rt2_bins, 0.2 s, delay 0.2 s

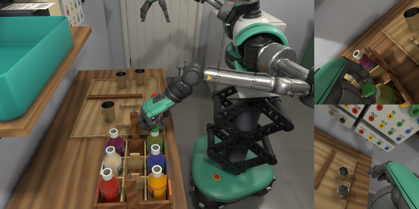R 482 -5 372, 0 0 -100, 100 0 0, 96, tips 15 -12 123, 21 106 124, 4 106 125, -13 107 122, -28 104 102. L 397 503 173, -1 0 -100, -98 -18 1, 20, tips 15 -30 124, 24 -64 124, 6 -64 125, -10 -43 56, -22 -42 51. Base. Camera 299 1026 641, 14 -80 -58, -99 -17 0

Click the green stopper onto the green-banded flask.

0 128 128 128 128 128 128 0 128 128 128 128 128 128 128 128 128 128 128 128 128 128 128 128 128 126 128 128 128 242 127 128 127 128 127 129 128 128 128 128 128 128 128 128 128 128 128 128
